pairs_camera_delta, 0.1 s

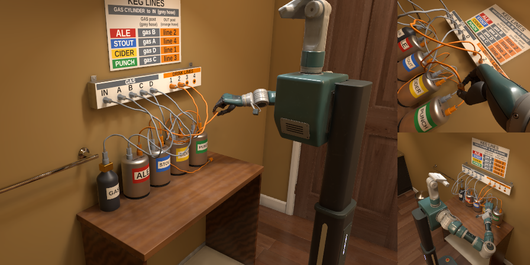R 91 -101 1573, -65 55 52, -76 -52 -40, 3, tips 18 36 124, 15 62 125, 7 45 62, -10 43 56, -22 42 50. Base. Camera 727, 1 -95 -32

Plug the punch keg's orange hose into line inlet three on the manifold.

position x=-4 y=-37 z=-14 rotation rx=-2.0 ry=-8.0 rz=+5.0 grip=-3 thumb thumb_x=+0 thumb_y=+29 thumb_z=-14 index index_x=+6 index_y=-32 index_z=-15 middle middle_x=+0 middle_y=+0 middle_z=-1 ring ring_x=+0 ring_y=+0 ring_z=+0 little little_x=+1 little_y=+0 little_z=+0 | base forward=+0 left=+0 turn_left=+0.0
